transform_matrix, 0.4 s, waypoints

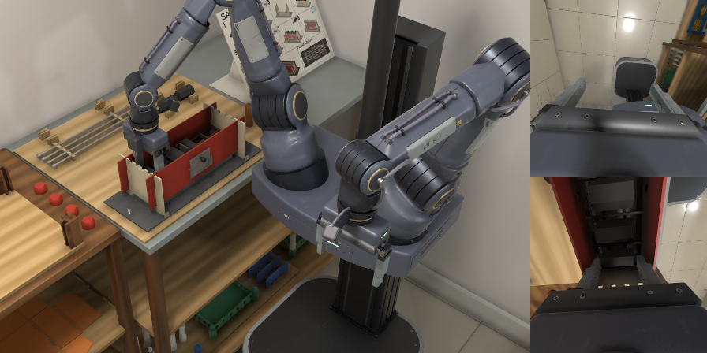R 314 -404 116, 1 0 -100, 1 100 0, 61. L 387 222 276, 0 0 -100, 0 -100 0, 110. Base. Camera 1134 625 1178, -59 -48 -64, -64 77 2
right matrix: -1.000 0.007 0.007 0.314 0.007 1.000 0.000 -0.404 -0.007 0.000 -1.000 0.116; gripper: 0.061
left matrix: 1.000 0.000 -0.002 0.387 0.000 -1.000 0.000 0.222 -0.002 0.000 -1.000 0.276; gripper: 0.110
base: 0.000 0.000 0.000

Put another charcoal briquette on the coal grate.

right matrix: -0.999 -0.037 0.007 0.303 -0.037 0.999 0.000 -0.413 -0.007 0.000 -1.000 0.182; gripper: 0.064
left matrix: 1.000 0.000 -0.002 0.386 0.000 -1.000 0.001 0.222 -0.002 -0.001 -1.000 0.276
